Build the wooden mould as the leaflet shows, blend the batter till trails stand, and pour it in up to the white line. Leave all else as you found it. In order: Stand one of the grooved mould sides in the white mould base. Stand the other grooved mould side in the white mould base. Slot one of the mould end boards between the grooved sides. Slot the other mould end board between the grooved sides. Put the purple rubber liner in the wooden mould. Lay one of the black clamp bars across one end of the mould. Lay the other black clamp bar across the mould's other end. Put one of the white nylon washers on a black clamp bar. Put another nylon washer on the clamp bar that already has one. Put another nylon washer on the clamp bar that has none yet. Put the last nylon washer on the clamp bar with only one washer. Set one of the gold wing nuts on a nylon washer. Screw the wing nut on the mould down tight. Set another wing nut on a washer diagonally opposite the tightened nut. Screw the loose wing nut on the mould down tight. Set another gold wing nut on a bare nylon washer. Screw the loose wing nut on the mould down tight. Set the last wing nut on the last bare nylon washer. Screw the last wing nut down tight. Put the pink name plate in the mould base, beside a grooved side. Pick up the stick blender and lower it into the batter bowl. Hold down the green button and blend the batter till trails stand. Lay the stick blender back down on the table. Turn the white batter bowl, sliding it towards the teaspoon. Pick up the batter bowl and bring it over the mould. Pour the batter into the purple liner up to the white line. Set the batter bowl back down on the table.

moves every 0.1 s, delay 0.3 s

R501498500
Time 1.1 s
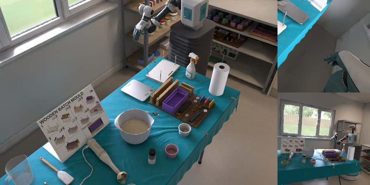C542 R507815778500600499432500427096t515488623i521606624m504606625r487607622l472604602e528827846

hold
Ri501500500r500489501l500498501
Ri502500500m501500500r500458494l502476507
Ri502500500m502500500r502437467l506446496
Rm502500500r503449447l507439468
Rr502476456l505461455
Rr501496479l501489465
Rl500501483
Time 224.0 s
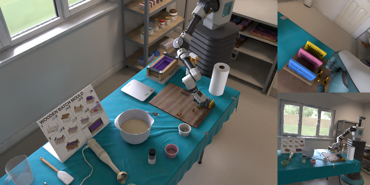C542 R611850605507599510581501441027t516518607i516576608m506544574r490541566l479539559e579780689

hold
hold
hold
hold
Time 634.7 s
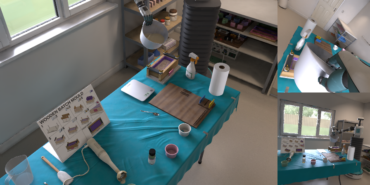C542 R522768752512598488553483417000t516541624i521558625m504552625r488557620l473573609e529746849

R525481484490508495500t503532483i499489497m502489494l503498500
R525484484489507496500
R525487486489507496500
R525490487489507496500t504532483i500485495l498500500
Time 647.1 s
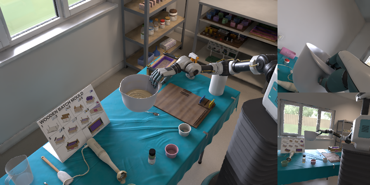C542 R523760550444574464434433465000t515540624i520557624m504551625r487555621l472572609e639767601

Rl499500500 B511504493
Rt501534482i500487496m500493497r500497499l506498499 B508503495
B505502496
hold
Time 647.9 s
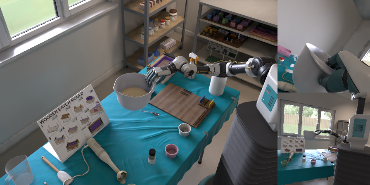C542 R517761552442574467433433468000t515539624i521558625m505551626r488555621l475571608e635767597

hold
Rt502535481i500487495m501493496r501495498l499500500
hold
hold
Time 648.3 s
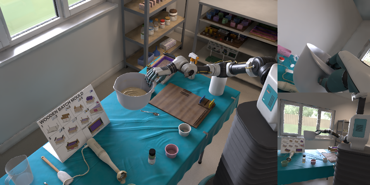C542 R517760553442574466433433468000t515539624i520557624m504551625r487555621l473572609e634767597

R503501499t501535481i500488496m500494496r500496498l506498499
R503508498
R502519496500500502500t502535481i500487496m500492496r501495497l499499500
R502528495500500501500i500486495l498501500
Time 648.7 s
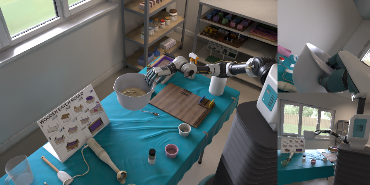C542 R517760552442574466433433468000t515539624i520557624m505551625r487555621l472572609e634767597

R502534495501499501500
R502537495501499501500t501535482i499487496m500494497r500497499l506498499
R502537496
R503538496
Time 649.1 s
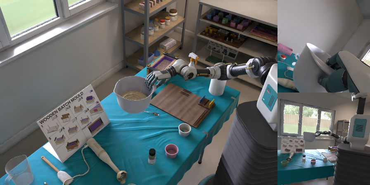C542 R517768552443575467432434468000t516539624i521558624m504551625r488555621l472571609e636771594

R503538498t502535481i500485494m500493496r501495497l498501501
R503537499
R502537499t501535481m501495497r500496498l504500500
R502537498499500503500i499489496r500497498l506498499
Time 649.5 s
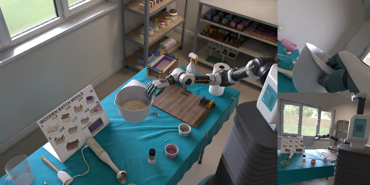C542 R517785551445577468431436466001t515539624i520559625m504551625r487555621l475571609e638778587

R502536498
R502534498t503535481i499488496m500493496r500495498l498501500
R502531499i500486495l498502500
R503529498
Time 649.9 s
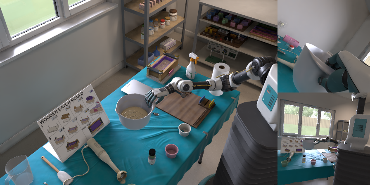C542 R518802551445577468431436466000t515539624i521557624m504551625r488555621l475573609e640782582

R503525498t501535481i499487495m501495497r501496498l506498499
R503523497
R502519498t502535481i499487495m501493496r501495497l499498500
R502516498i500486495l498500501
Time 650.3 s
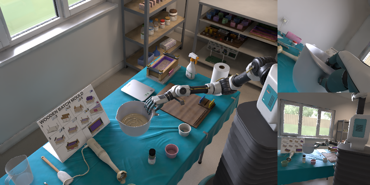C542 R517817551445577468431436466000t515539624i522558624m503551625r487555621l472574609e640785578

R502512498
R503509497i500488496m501494497r500497499l506498499
R503505497
R503503497
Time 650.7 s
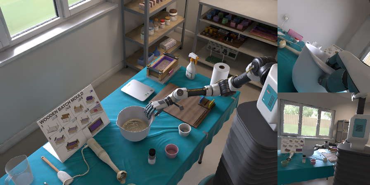C542 R517827551445577468431436466000t515540624i521558624m504552625r487556621l473574609e638786575

R502500498t503535481i499487496m500492496r501494497l498500500
R502498498
Rt502534482i499488496m501494497r500495498l505500500
Rr500496498l506498500
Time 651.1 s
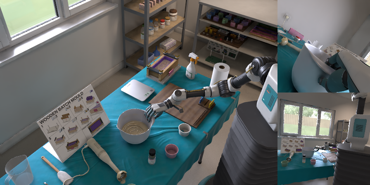C542 R518833551445577468431436466000t515540624i522558624m504552625r487556621l475574609e636786574

Rt503535481i499487495m501493496r501495497l499499500
Rm500492496l498501500
hold
R502497497501500499500t501519492i499494498m501496498r500497499l501500500
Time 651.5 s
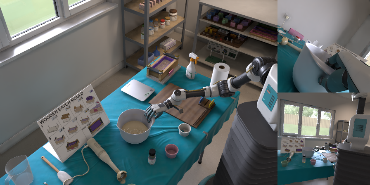C542 R518833551445577467431436466000t515540624i522558624m504552625r487556621l474574609e636786574

Rt500499500i500501500m501500500r500500501
Rt500498500i500503500m500502500r500502500l501501500
Rt499496500i501503500m500504500r500505500l501503500
Rt499489500i500509500m500512500r500511501l500510501
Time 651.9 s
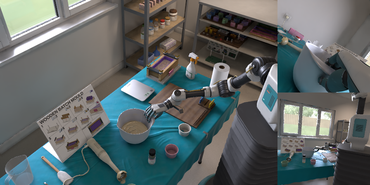C542 R517833551445577468430437466000t515540624i522557624m503552626r488556621l473575609e636786574

Rt499487500i500512501m500513500r500509501l499508500
R502499500500500501500t500490500i499512500m500510500l500503500
R501498499t500496500i499503500r500503500l500496499
Ri499495500l500493500
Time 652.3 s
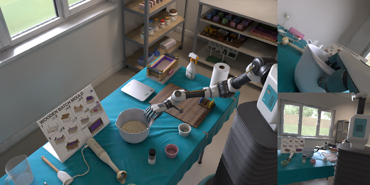C542 R517833550446578468430437466010t515535624i522564625m504557626r488561621l473579610e636786573

Rt500501500l500492500
Rl500491500
hold
Rt500487500i500512500m500513500r500511500l500508500
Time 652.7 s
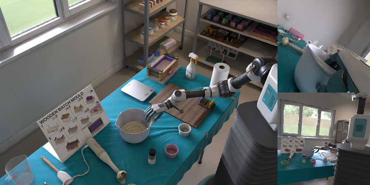C542 R518833550445577468431436466029t515525624i521572625m504567626r488568622l473579609e636786573

R501498499501501499500t500482500i500518500m500518500r500512500l500516500
R501499499502501498500r500512500
R500500499502502496500r500510500
R500501499503503495500l500502500
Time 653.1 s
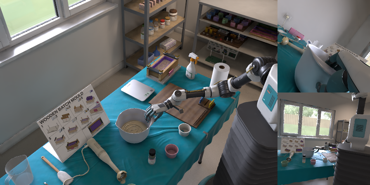C542 R518833550445577468431436466030t515524624i521570625m504570626r488570622l473573609e636786573

R500500499503504495500
R500501499504504495500
R500501499504504494500
R500500499504504494500
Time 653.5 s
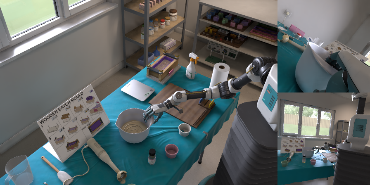C542 R518834551448580471427441466061t515509624i521585625m504585626r488585622l473587609e636787571

R500500499504504495500
R500500499504503495500
R500499499504503495500
R501494499503503496500
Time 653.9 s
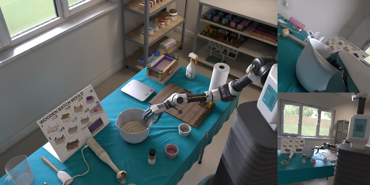C542 R518835551453585478421448467062t515508624i521585625m504585626r488586622l473588609e637789567

R502487500
R503480500501501499500
R504475501
R505470501
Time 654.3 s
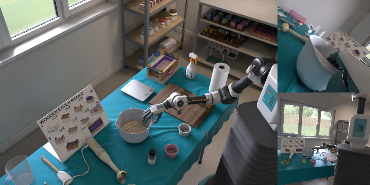C542 R518835551458589484417455468062t515508624i521585625m504585626r488586622l473588609e636790564

R506466501
R508462501
R510457502
R512455503
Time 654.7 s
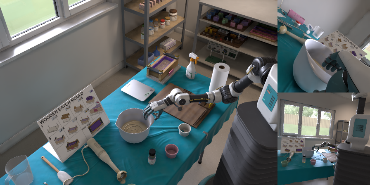C542 R519827552459590485416456469062t515508624i521585625m504585626r488586622l473588609e638790566

R515454504
R517454506
R520456507
R518464505
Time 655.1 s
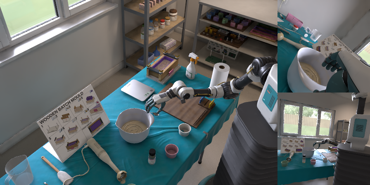C542 R522811553459590485416456469062t515508624i521585625m504585626r488586622l473588609e641788574

R514474503
R508485501
hold
R501497499
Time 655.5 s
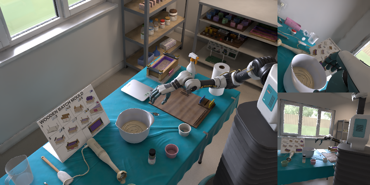C542 R529795556458590485416456469062t515508624i521585625m504585626r488586622l473588609e646779588

hold
hold
R500499499
hold
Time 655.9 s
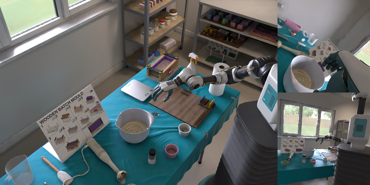C542 R531791556459590485416456469062t515508624i521585625m504585626r488586622l473588609e647776593

R499500499
R499501499
R499500499
R500499499
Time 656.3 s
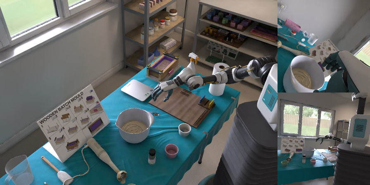C542 R531791556459590485416456469062t515508624i521585625m504585626r488586622l473588609e647776593

hold
hold
hold
hold
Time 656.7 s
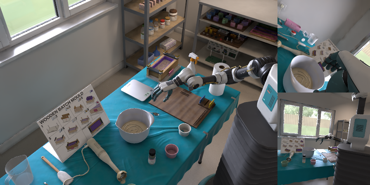C542 R531792556459590485416456469062t515508624i521585625m504585626r488586622l473588609e646776592

hold
hold
hold
hold
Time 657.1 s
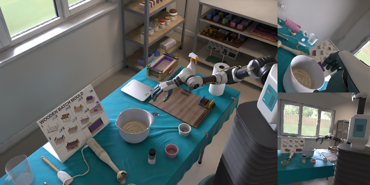C542 R531792556459590485416456469062t515508624i521585625m504585626r488586622l473588609e647776592

hold
hold
hold
hold
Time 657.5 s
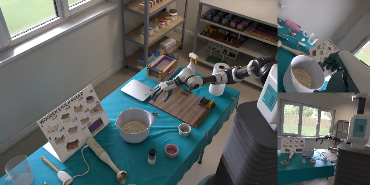C542 R531792556459590485416456469062t515508624i521585625m504585626r488586622l473588609e647776592

hold
hold
hold
hold
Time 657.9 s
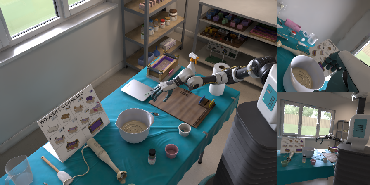C542 R531792556459590485416456469062t515508624i521585625m504585626r488586622l473588609e647776592

hold
hold
hold
hold
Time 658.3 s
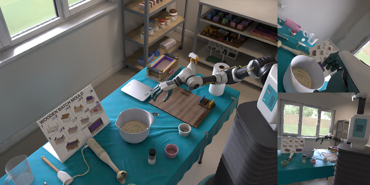C542 R531792556459590485416456469062t515508624i521585625m504585626r488586622l473588609e647776592

done
